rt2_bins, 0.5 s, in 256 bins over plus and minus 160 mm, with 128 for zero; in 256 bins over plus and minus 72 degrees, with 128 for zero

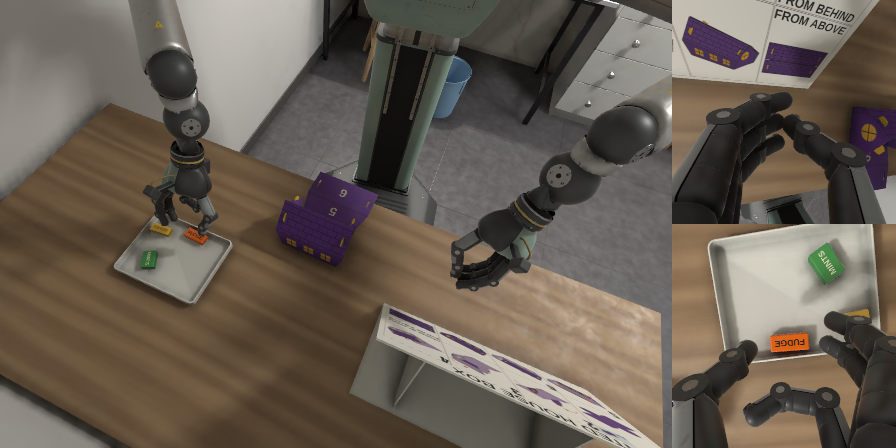R 628 -353 876, 40 -6 -91, -18 -98 -2, 56, tips 0 -34 145, 23 43 147, 0 40 147, -23 -21 98. L 612 200 958, 38 -33 -86, -15 -94 30, 0, tips 0 8 145, 23 -2 146, 0 -7 148, -23 -5 146. Camera 942 29 1577, -50 -10 -86, -28 96 5

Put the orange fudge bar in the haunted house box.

0 126 127 104 128 128 129 135 128 128 128 128 128 128 128 128 128 128 128 128 128 128 128 128 128 128 254 128 128 128 128 128 128 128 128 128 128 128 128
